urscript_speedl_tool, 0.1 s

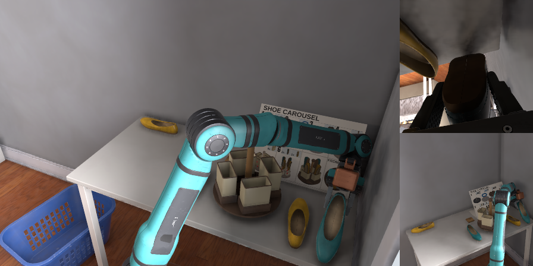R 455 803 804, -35 70 -63, 88 0 -48, 55. Camera 925, 0 53 85, 100 0 0

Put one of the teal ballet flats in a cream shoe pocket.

speedl(in_tool([0.000, 0.000, 0.000, 0.00, 0.00, 0.00]), a=5)
rq_move(131)
